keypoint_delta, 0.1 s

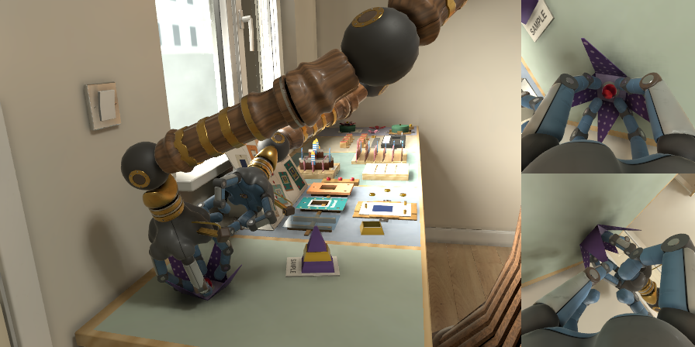R -105 348 878, -44 49 -76, -25 -87 -42, 15, tips 0 0 179, 34 0 132, 0 34 132, -35 0 132. L -145 417 810, 21 92 32, 25 27 -93, 41, tips 0 30 178, 31 0 179, 0 -31 179, -30 0 179. Base. Camera 444, -2 25 97, 100 7 0

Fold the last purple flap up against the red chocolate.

R488508482500500499499492496t500500500i500500500m500501500r500500500 L502506500502503489496496512t500512505i501500500m500499500r497500501 B500500500
